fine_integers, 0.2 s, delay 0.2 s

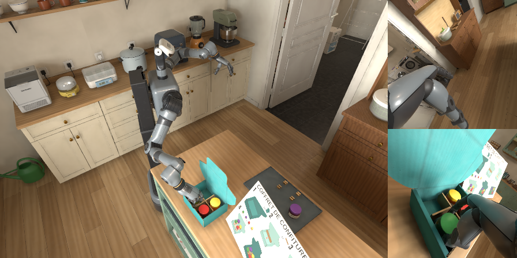R 44 -687 62, 7 7 -100, 75 -66 0, 31, tips 16 13 123, 26 78 125, 6 45 64, -13 42 57. L 524 133 293, -1 1 -100, -94 34 1, 96, tips 17 13 121, 29 -106 124, 6 -107 125, -18 -107 121. Base. Camera -93 -1354 1162, 17 73 -66, 96 -28 -5
4406,-68698,6225,-28258,-12773,-1423,3149,1579,1320,12303,2635,7772,12464,560,4467,6382,-1349,4218,5687,52403,13278,29288,18055,-25665,-160,9600,1651,1303,12144,2903,-10570,12358,560,-10670,12469,-1796,-10662,12079,0,0,0

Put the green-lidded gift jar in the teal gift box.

4412,-68706,6311,-28259,-12772,-1421,3860,1603,930,12315,2649,8319,12470,560,4469,6373,-1325,4138,5732,52423,13325,29274,18065,-25667,-174,9600,1657,1322,12239,2931,-10596,12376,560,-10719,12443,-1827,-10701,12064,-6,-1,1
